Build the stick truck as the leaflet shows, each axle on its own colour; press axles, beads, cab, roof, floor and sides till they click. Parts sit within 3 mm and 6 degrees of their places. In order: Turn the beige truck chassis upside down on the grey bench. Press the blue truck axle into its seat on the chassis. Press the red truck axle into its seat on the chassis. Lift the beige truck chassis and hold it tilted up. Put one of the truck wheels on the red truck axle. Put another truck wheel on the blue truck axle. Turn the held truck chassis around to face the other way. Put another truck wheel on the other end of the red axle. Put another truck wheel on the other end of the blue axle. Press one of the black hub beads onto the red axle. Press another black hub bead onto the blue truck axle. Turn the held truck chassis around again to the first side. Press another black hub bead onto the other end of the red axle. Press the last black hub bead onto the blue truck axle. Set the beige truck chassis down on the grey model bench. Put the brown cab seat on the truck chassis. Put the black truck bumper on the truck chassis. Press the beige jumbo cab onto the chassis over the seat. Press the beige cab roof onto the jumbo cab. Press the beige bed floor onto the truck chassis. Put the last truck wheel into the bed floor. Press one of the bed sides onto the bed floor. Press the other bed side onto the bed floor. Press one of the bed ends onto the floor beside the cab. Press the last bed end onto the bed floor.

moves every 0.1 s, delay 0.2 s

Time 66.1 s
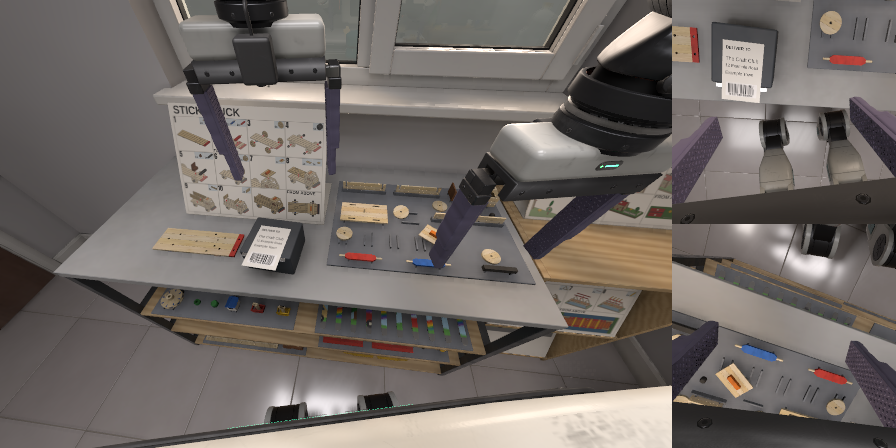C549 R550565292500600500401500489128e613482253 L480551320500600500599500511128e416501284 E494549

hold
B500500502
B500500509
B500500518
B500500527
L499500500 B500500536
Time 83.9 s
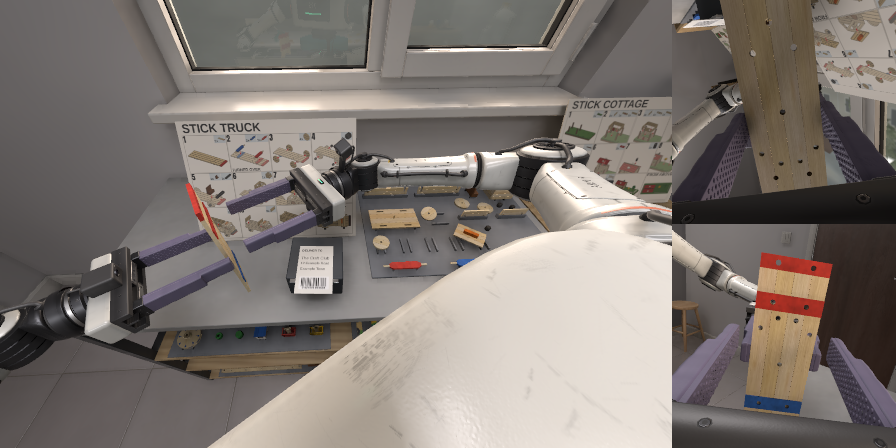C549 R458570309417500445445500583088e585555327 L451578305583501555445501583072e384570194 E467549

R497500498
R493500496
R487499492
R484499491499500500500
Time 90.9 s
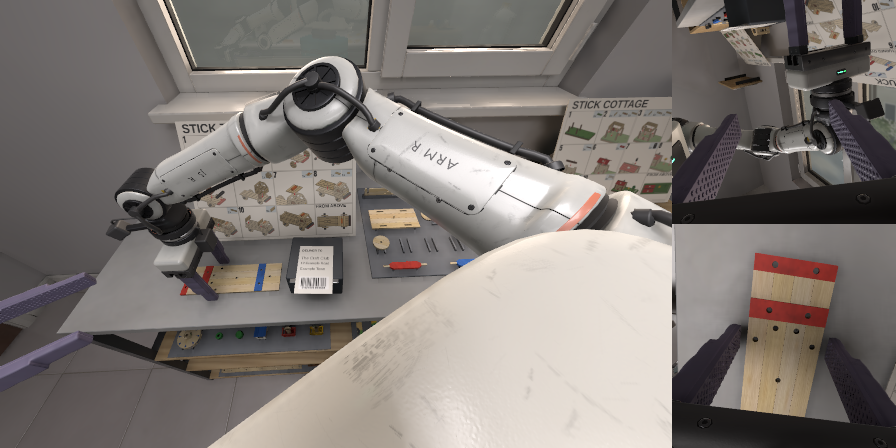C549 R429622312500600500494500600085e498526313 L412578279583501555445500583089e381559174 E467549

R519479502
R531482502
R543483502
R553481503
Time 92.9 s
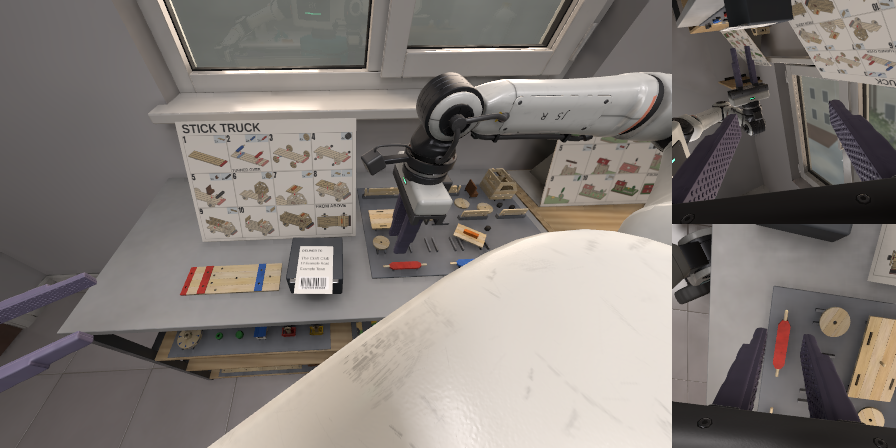C549 R534595320498600500494500600034e610529311 L412578279583500555445500583089e381559174 E467549

R563518504e523528436
R563518504e517512440
R557517503
R547515503
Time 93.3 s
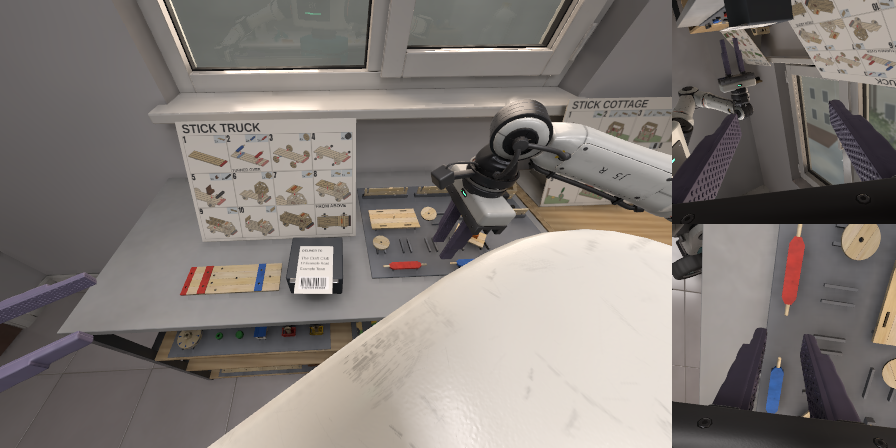C549 R561603322498600500494500600034e625549283 L412578279583500555445500583089e381559174 E467549

R533515503
R519517502
R509516500e500501494
R504512500e499503498
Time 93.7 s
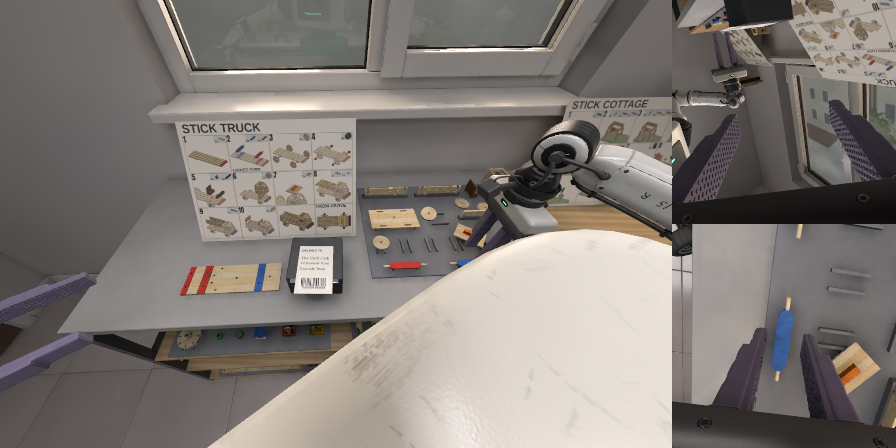C549 R581610323499600500494500600034e628551265 L412578279583501555445500583089e381559174 E467549

R501507500
hold
hold
hold
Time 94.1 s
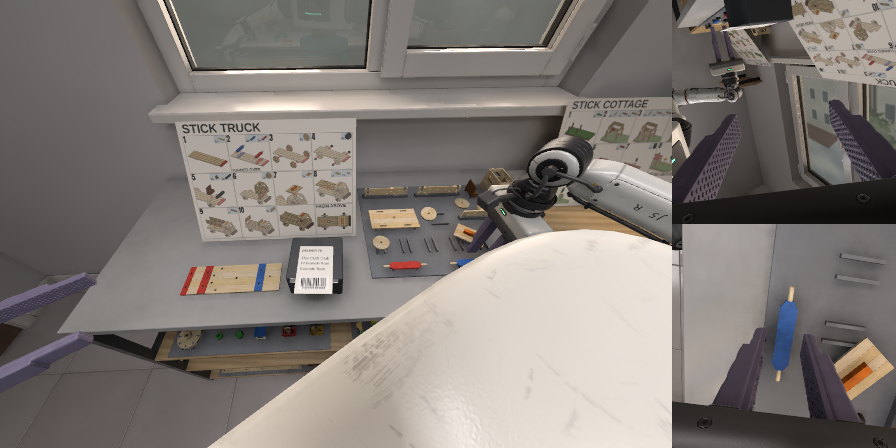C549 R583615323500600500494500600034e628551263 L412578279583501555445500583089e381559174 E467549

R501502500
R501504500
R500508500
R500510501
R501508501
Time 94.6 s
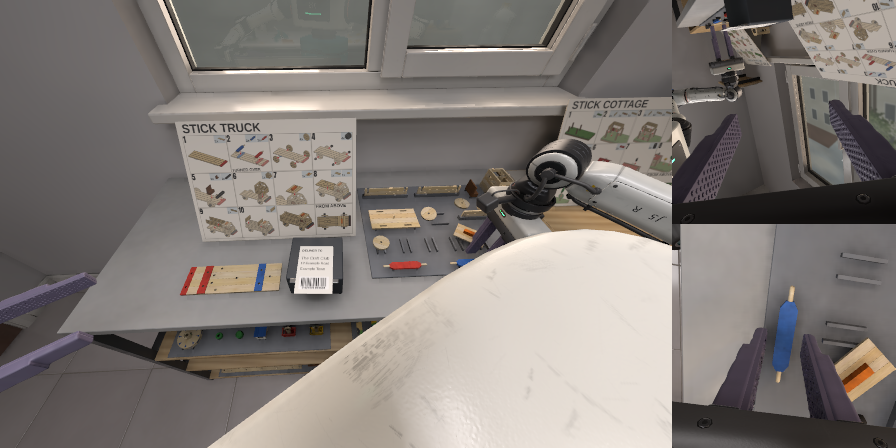C549 R583616323500600500494500600034e629551263 L412578279583501555445500583089e381559174 E467549

R500505500
hold
R500501500
R500500500500500500466
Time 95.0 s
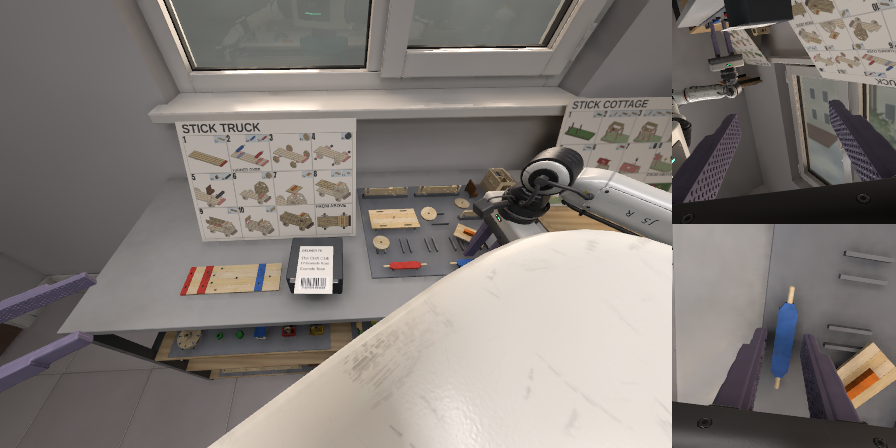C549 R583619324500600500494500600034e629551264 L412578279583501555445500583089e381559174 E467549

hold
hold
hold
hold
hold
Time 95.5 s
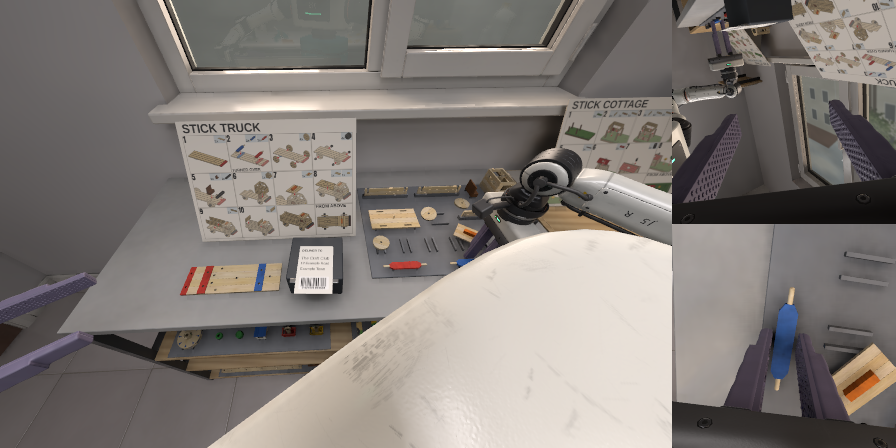C549 R583620324500600500494500600018e629551264 L412578279583501555445500583089e381559174 E467549

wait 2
R500494500
R500487500
R496482499500499500500e499502503
R490479499500496499500e499502509
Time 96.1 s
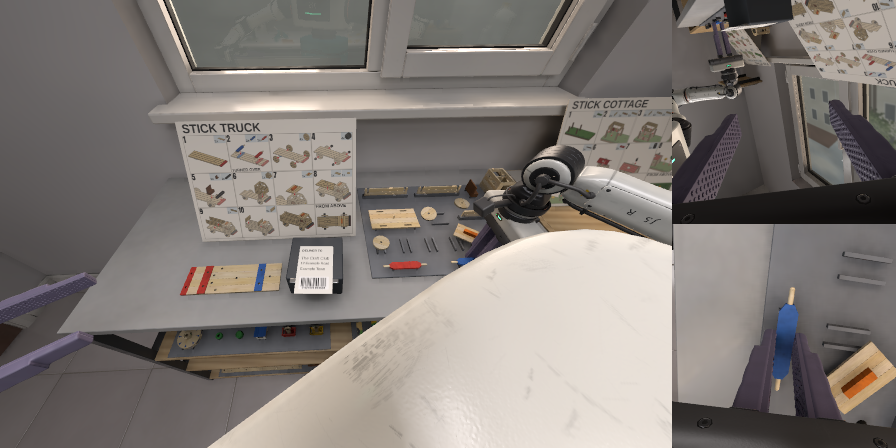C549 R583618324500600500494500600017e629551264 L412578279583501555445500583089e381559174 E467549

R478479499500492499500
R466481498500488500500
R455479497500485500500
R448476496499482501500e488486553
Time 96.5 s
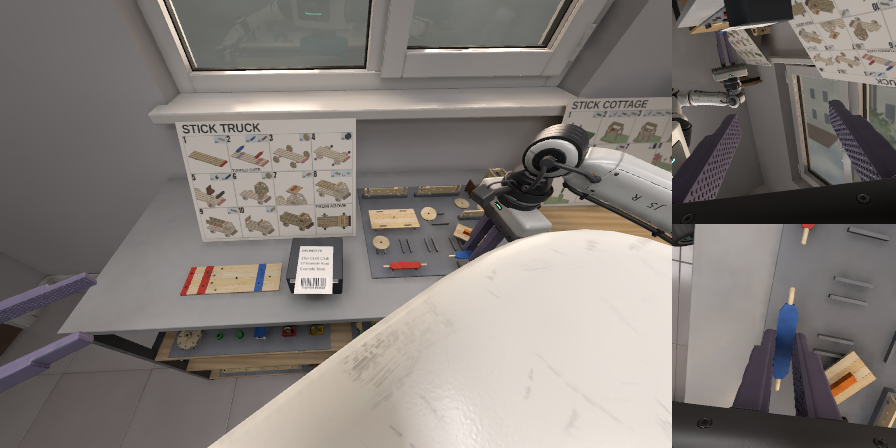C549 R576609323501600501486499599017e628551268 L412578279583501555445500583089e381559174 E467549

R444475497499481501500
R444475497500481501500
R444474496500480501500
R443474496499480501500
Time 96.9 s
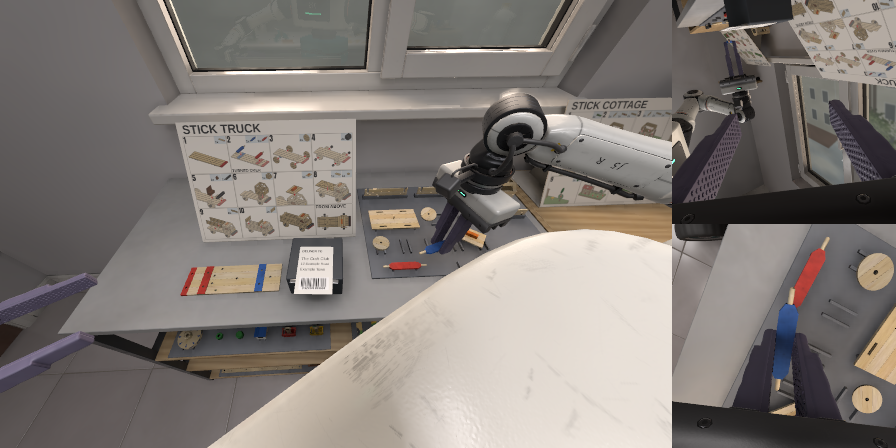C549 R553599321501600501459500591017e623543290 L412578279583501555445500583089e381559174 E467549

R443476497499481501500
R442480497500481501500
R442487497500480501500
R442496497499480501500e444473529
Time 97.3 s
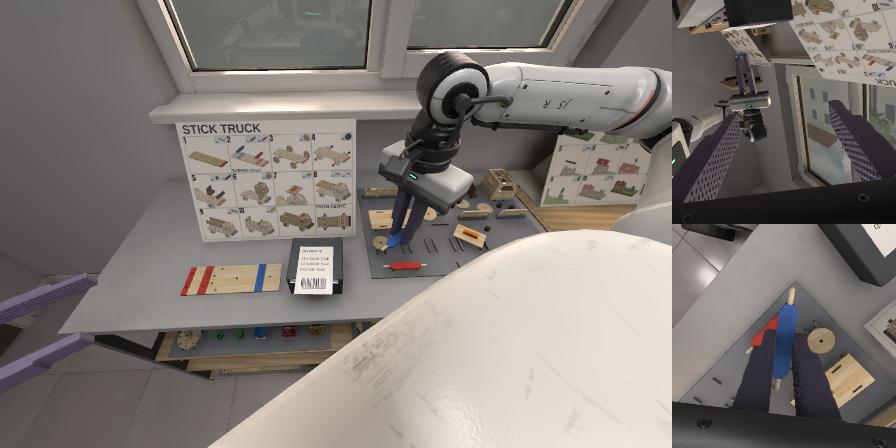C549 R529588319501600501434500575017e606527315 L412578279583501555445500583089e381559174 E467549

R441506497499480502500
R440512497500479502500
R439516498500479502500
R439518498500480502500
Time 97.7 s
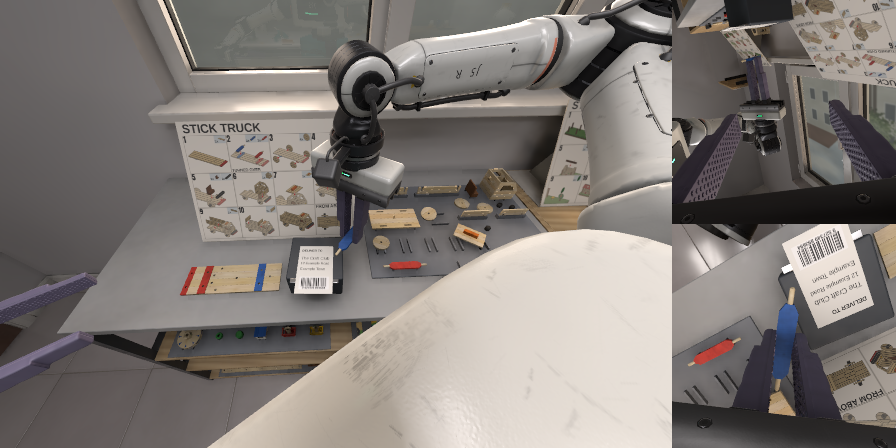C549 R503587317501600500414501551017e580515329 L412578279583501555445500583089e381559174 E467549

R440519498501480502500e440505506
R440519498501479502500e442506501
R442519498500480501500
R447520499500482501500
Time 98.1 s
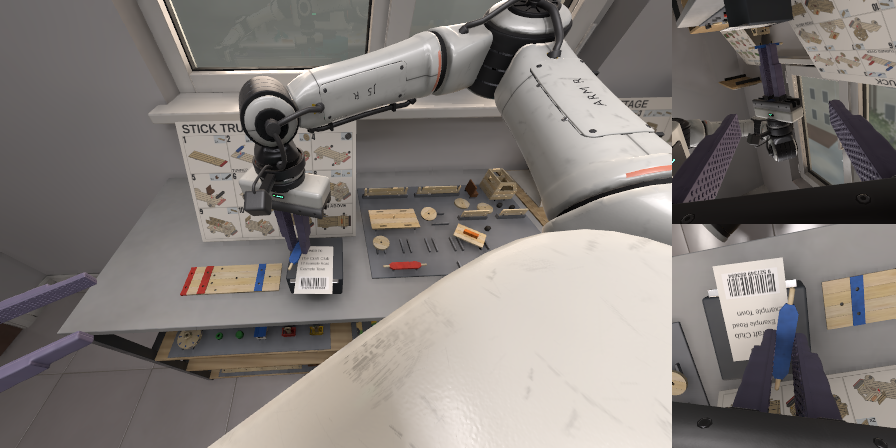C549 R477595315501600500403501522017e552516334 L412578279583501555445500583089e381559174 E467549

R458522499501486502500
R470524500501490502500
R483526502500494501500
R493527502500498501500
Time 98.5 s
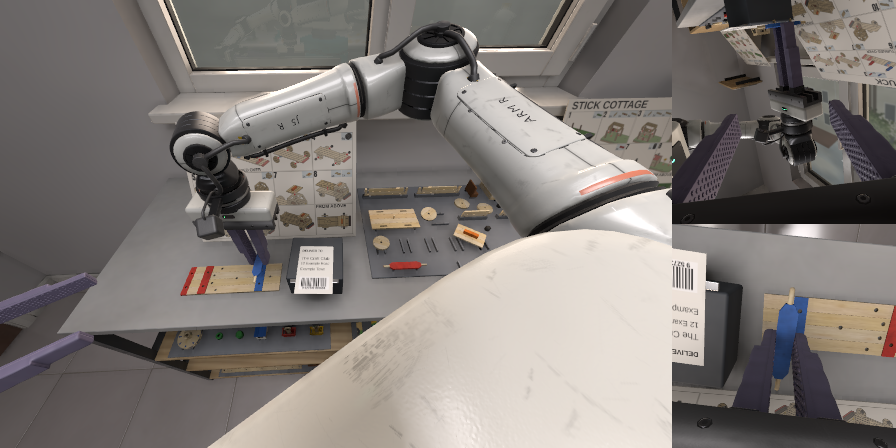C549 R457604313501600500400501498017e529521332 L412578279583501555445500583089e381559174 E467549

R498525502
R499521501
R500514501
R500509500
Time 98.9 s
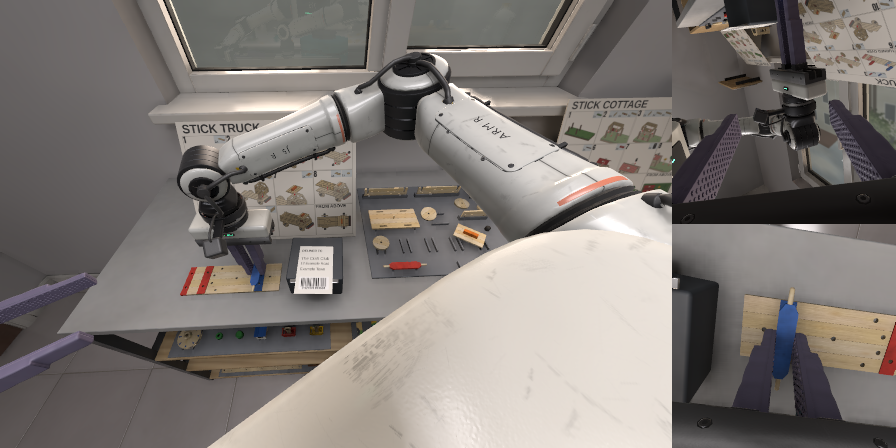C549 R453615314500600500400500494017e524528331 L412578279583501555445500583089e381559174 E467549

hold
hold
hold
hold
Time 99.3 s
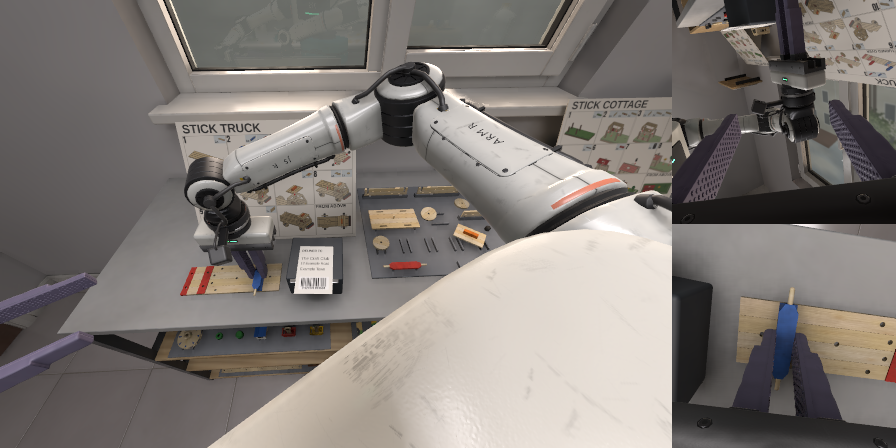C549 R453619314500600500400500494017e524530331 L412578279583501555445500583089e381559174 E467549

R500500500499499500500
hold
R501502501
R501504501
R500505500
R500505500
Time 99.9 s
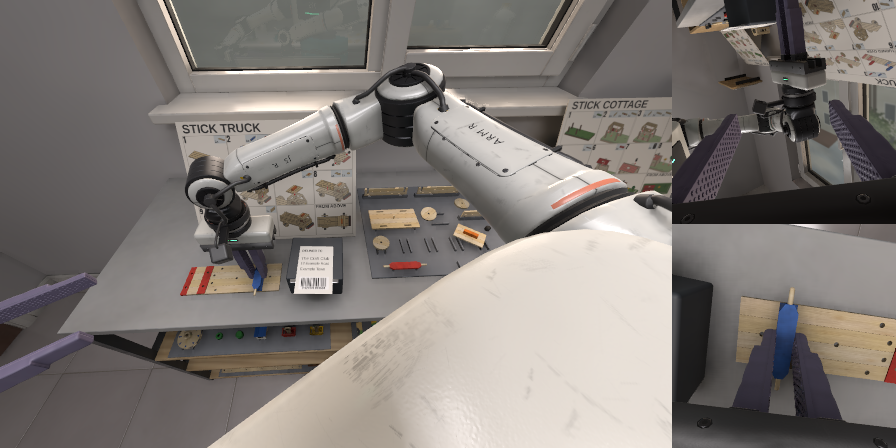C549 R453619314500600500400500494017e524531331 L412578279583501555445500583089e381559174 E467549

R500505500
R500506500
R500508500
R500506500
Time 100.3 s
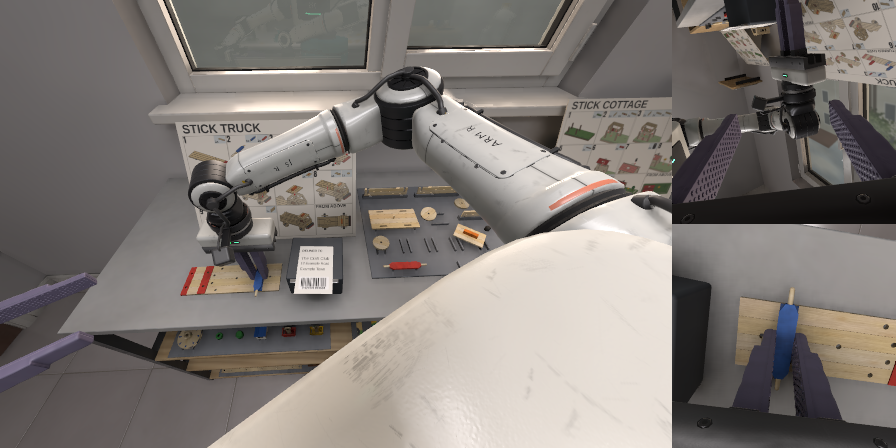C549 R453621314500600500400500494017e524532331 L412578279583501555445500583089e381559174 E467549

R500509500
R500511500
R500513500
R500501501
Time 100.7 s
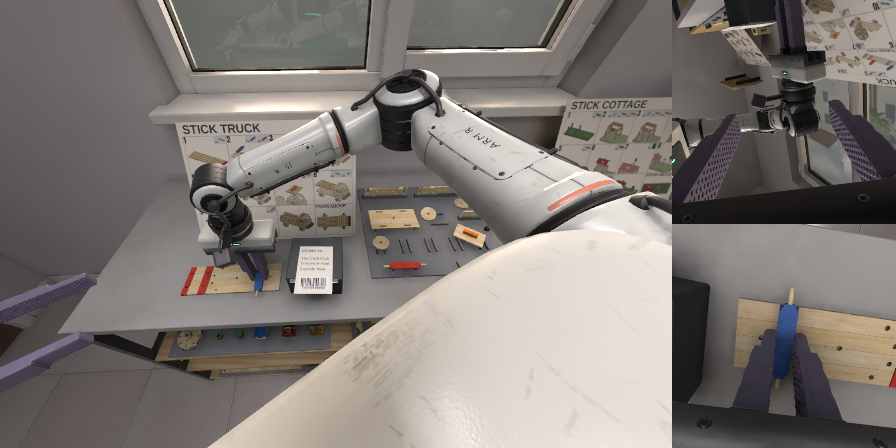C549 R453622314500600500400500494017e523533331 L412578279583501555445500583089e381559174 E467549

R500500500
hold
hold
hold
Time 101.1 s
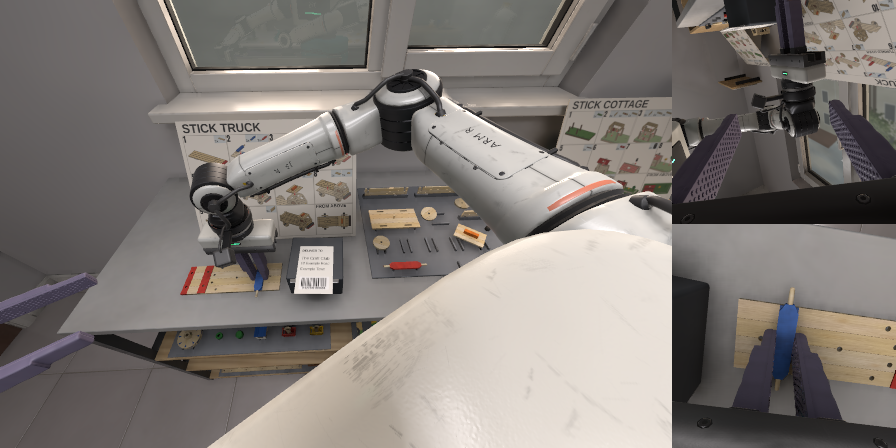C549 R453622314500600500400500494017e524532331 L412578279583501555445500583089e381559174 E467549

hold
R500500500500500500513
hold
hold
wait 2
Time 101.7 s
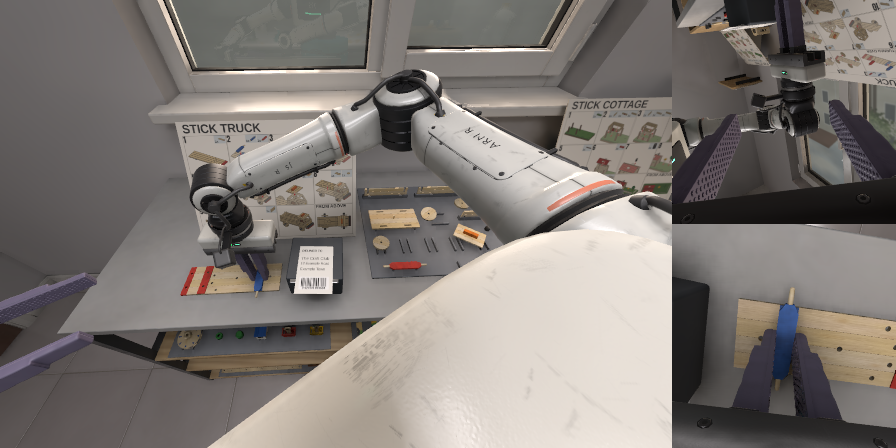C549 R453622314500600500400500494018e524532331 L412578279583501555445500583089e381559174 E467549

R500494500
R500486500
R500472500
R500460500
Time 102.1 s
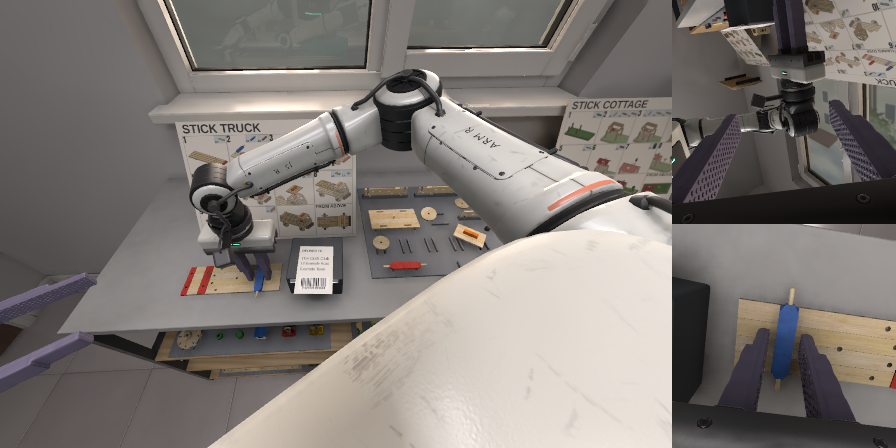C549 R453621314500600500400500494030e524532331 L412578279583501555445500583089e381559174 E467549

R505453500500502499500
R512453501500506498500
R525464502500513497500
R538480503500520496500
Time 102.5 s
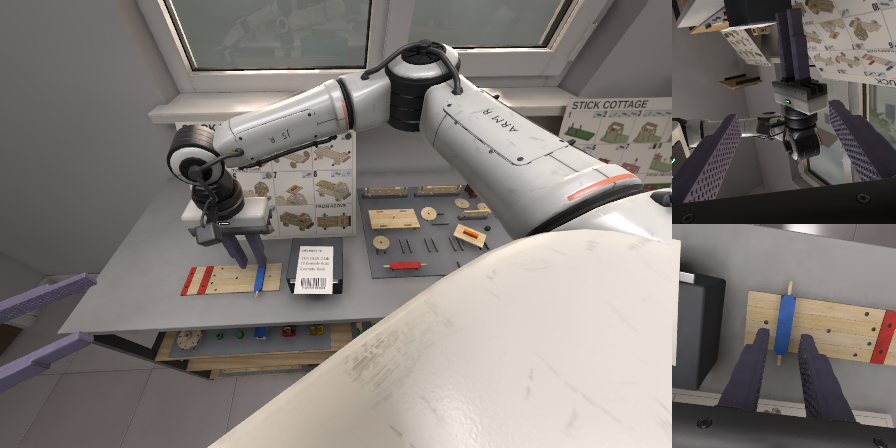C549 R454605314500600500400500495030e526524331 L412578279583500555445500583089e381559174 E467549

R551495504501526495500e538488506
R561505504502531494500e544491505
R565509504503533493500
R566510504503533493504
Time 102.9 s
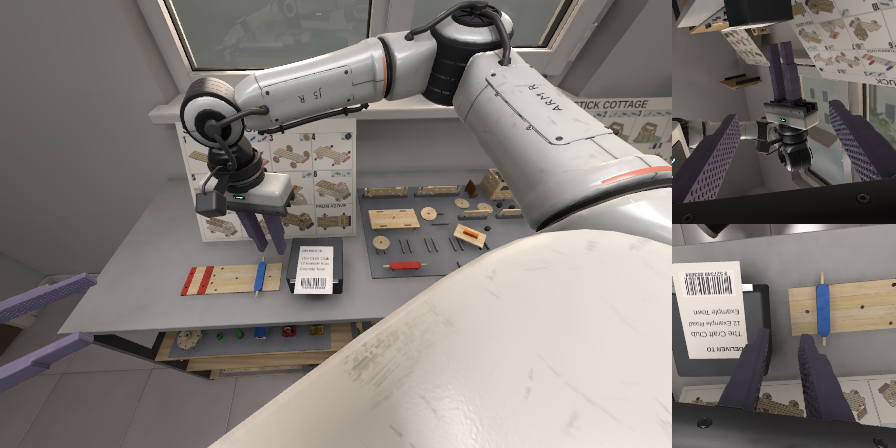C549 R470595315505600500403505523030e539517333 L412578279583500555445500583089e381559174 E467549

R566509505504533494500
R566510505505534494500
R565510505506534493500e549504491
R565510504506533493500e549507487
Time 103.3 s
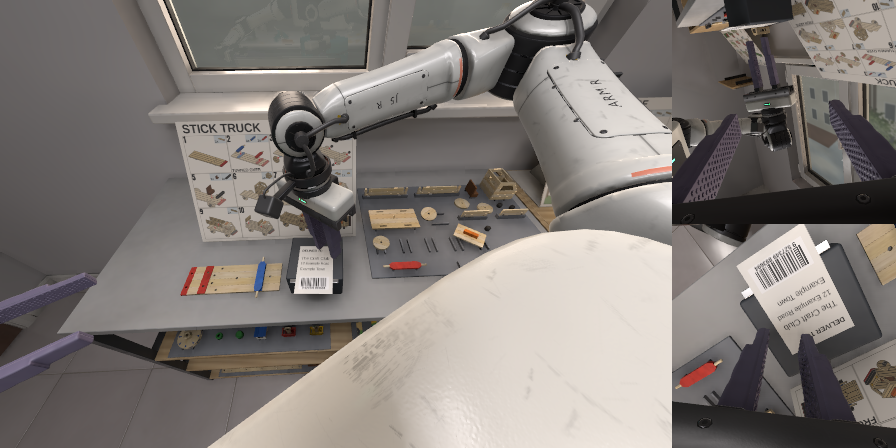C549 R499598318514599501427509568030e562516334 L412578279583500555445500583089e381559174 E467549

R562510504507531494500e549509483
R557511504507528494500e543514482
R543514503505522495500e533514485
R530518503504515496500
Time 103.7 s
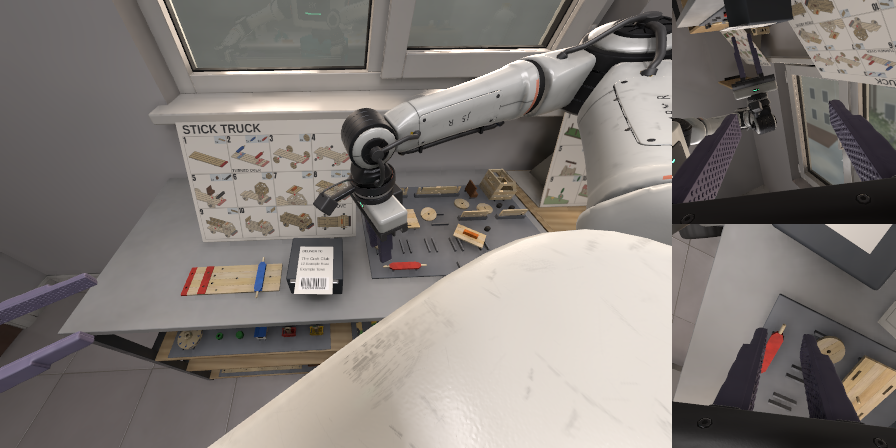C549 R527603320522598501470506595034e585520328 L412578279583501555445500583089e381559174 E467549

R517521502503508497500
R507523500
R501518500
R500511500
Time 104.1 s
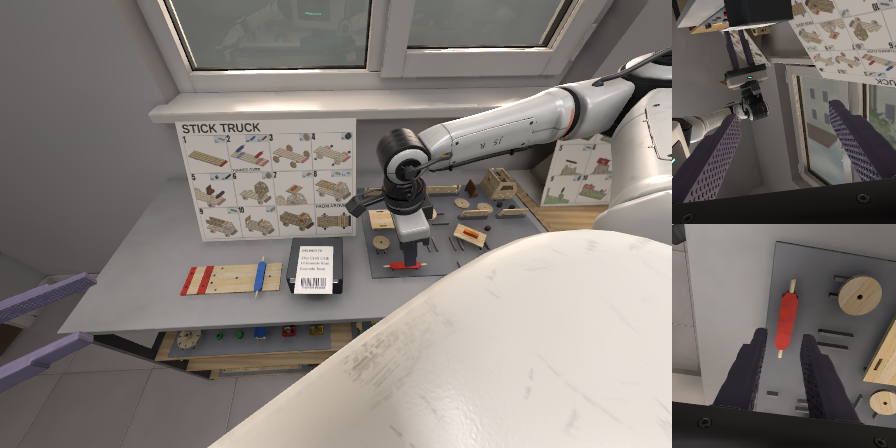C549 R541610321527596501494500600034e595525323 L412578279583501555445500583089e381559174 E467549

R500505500
hold
hold
R499504501
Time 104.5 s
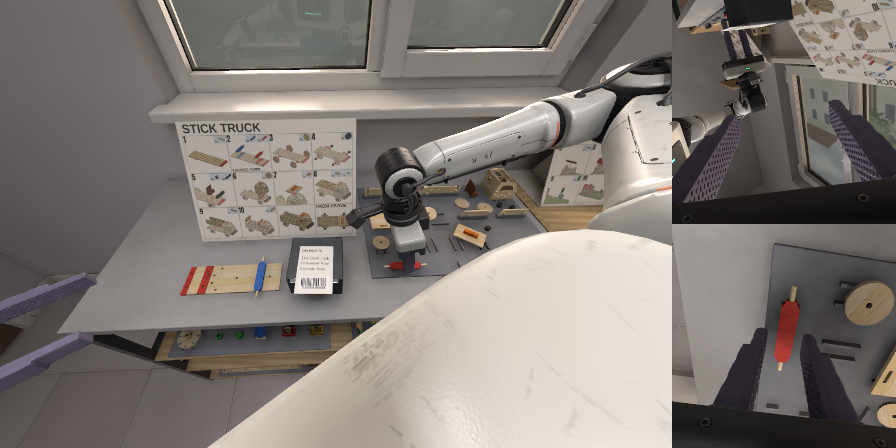C549 R541615321528596501494500600034e594527324 L412578279583501555445500583089e381559174 E467549

R499507501
R500508501500500501500
R500507500
R500505500
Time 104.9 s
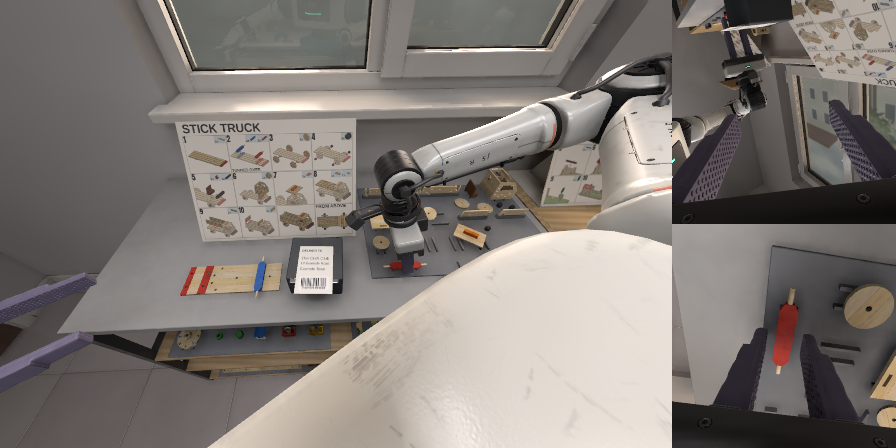C549 R541617321528596502494500600034e593527325 L412578279583501555445500583089e381559174 E467549

hold
hold
R500500500500500500466
hold
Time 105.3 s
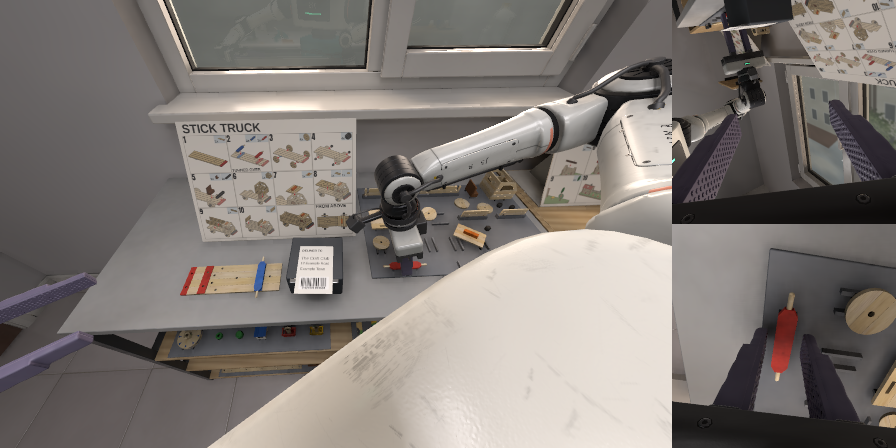C549 R541619321527596502494500600034e593528325 L412578279583501555445500583089e381559174 E467549

hold
hold
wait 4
R500493500
R501484500
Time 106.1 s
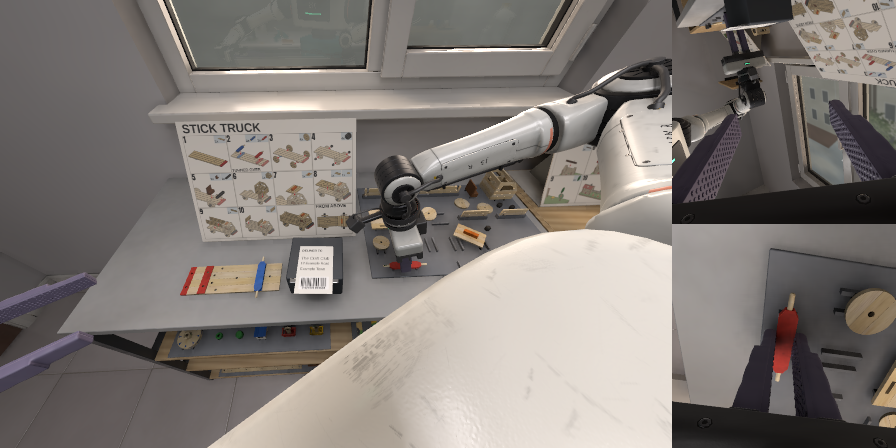C549 R541619321527596502494500600017e593528325 L412578279583501555445500583089e381559174 E467549

R500472500
R499461500500501500500
R492458500500504500500
R483461500500507500500
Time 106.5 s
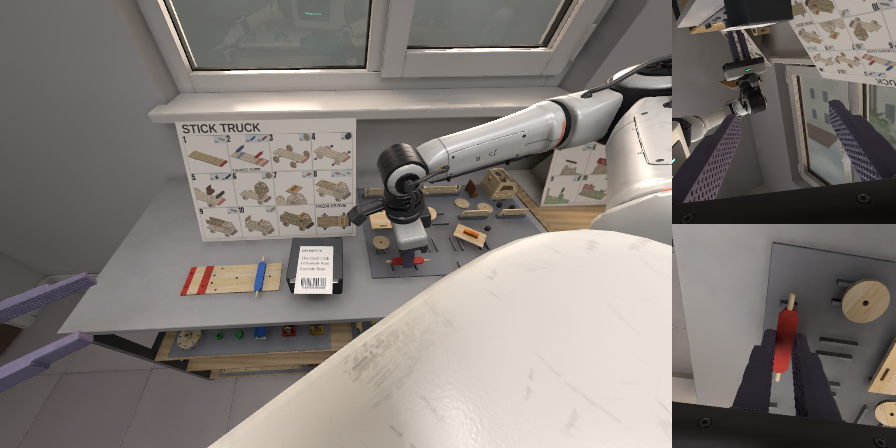C549 R541612321526596502494500600017e596527323 L412578279583501555445500583089e381559174 E467549

R468471500501513501500
R455482499501519503500
R444489500501524504500
R438492500501527504500e448483516
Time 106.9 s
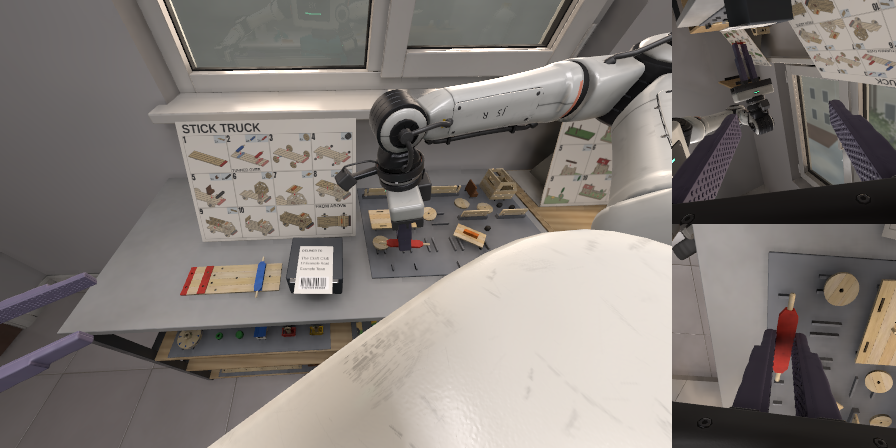C549 R533596321525597500506499600017e591520325 L412578279583501555445500583089e381559174 E467549

R436494500501528504500e447485512
R435495500500527504500e449490508
R435498500500527503500
R436502500500528502500
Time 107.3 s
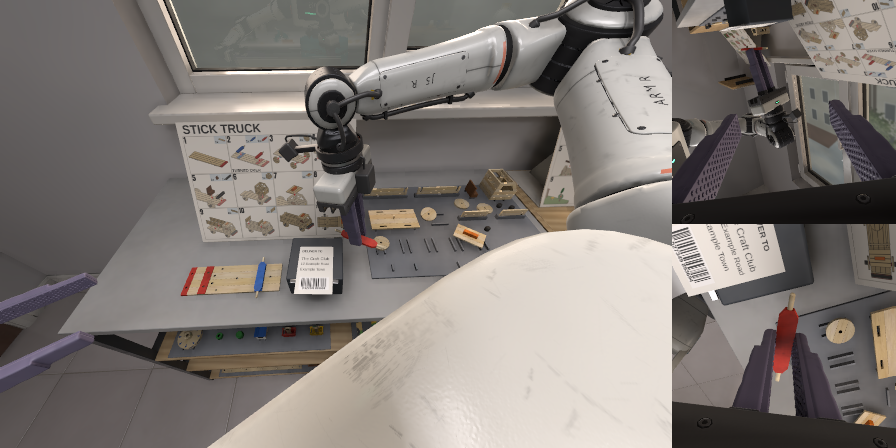C549 R507592321520598492544498590017e568514332 L412578279583501555445500583089e381559174 E467549

R437508500499527502500
R438514501499527502500
R438519501499527501500
R438521501498527501500
